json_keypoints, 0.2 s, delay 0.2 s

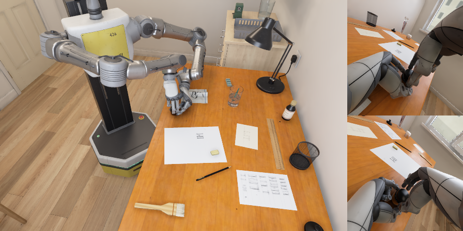R 465 191 49, 0 0 -100, 89 -45 0, 48, tips 13 18 134, 26 82 136, 7 83 135, -11 45 65. L 468 196 18, 17 -85 -50, -98 -19 -1, 26, tips 13 -20 134, 17 -75 136, 7 -49 68, -11 -46 60. Camera 1162 -257 801, -60 38 -70, 54 84 -1
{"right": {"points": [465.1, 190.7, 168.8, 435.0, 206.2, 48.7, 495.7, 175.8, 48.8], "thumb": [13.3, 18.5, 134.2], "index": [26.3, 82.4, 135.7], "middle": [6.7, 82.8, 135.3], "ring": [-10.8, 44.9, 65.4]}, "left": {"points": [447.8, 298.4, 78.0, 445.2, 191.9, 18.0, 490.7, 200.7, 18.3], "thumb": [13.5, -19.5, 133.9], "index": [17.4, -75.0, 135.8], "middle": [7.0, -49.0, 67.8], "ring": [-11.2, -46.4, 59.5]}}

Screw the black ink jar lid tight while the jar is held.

{"right": {"points": [465.6, 190.9, 172.8, 434.2, 203.6, 52.8, 497.2, 178.7, 52.8], "thumb": [12.9, 18.2, 134.2], "index": [25.3, 82.2, 135.7], "ring": [-10.8, 43.9, 70.4]}, "left": {"points": [447.9, 298.3, 78.1, 452.6, 193.3, 18.1, 483.4, 199.2, 18.3], "thumb": [8.5, -38.4, 130.0], "index": [19.3, -56.7, 130.7], "middle": [7.0, -49.0, 67.9]}}
